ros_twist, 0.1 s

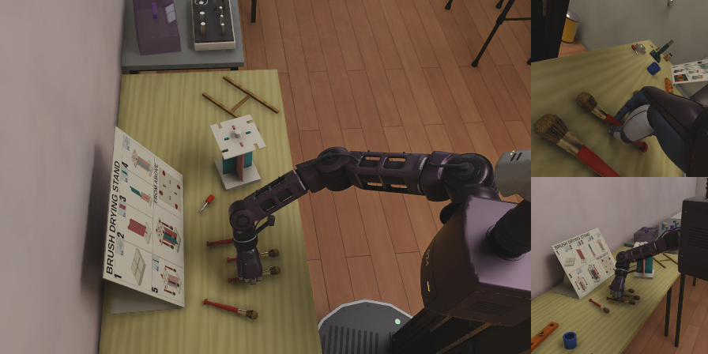R 480 -59 15, -2 -1 -100, -38 92 0, 3, tips 13 28 104, 13 49 105, 6 37 61, -9 34 55, -18 33 49. Base. Camera 440 399 1240, 4 -53 -84, -99 -16 5

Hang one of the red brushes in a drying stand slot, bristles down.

twist: {linear: {x: 0.001, y: 0.001, z: 0.012}, angular: {x: 0.00, y: 0.00, z: 0.00}}
gripper: {position: 0.000}
thumb: {thumb_x: 0.000, thumb_y: 0.000, thumb_z: 0.000}
index: {index_x: 0.000, index_y: 0.000, index_z: 0.000}
middle: {middle_x: 0.000, middle_y: 0.001, middle_z: -0.013}
ring: {ring_x: 0.000, ring_y: 0.000, ring_z: -0.014}
little: {little_x: 0.009, little_y: 0.000, little_z: -0.011}
cmd_vel: {linear: {x: 0.000, y: 0.000}, angular: {z: 0.00}}
